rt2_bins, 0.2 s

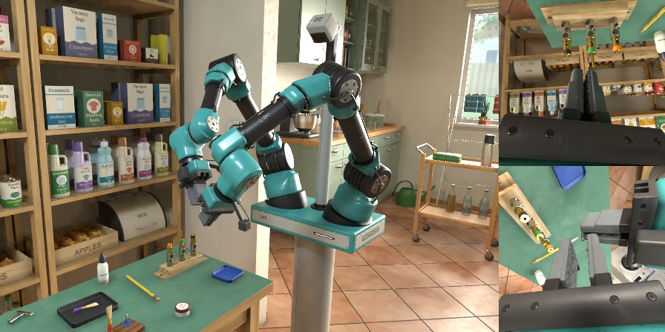R 652 -5 201, 21 53 -82, 0 84 54, 16. L 668 41 160, 8 -60 -79, 98 -11 18, 3. Camera 1364 788 518, -74 -64 -20, -65 76 3

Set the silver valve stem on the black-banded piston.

0 132 134 120 128 128 128 218 128 128 128 128 128 128 255
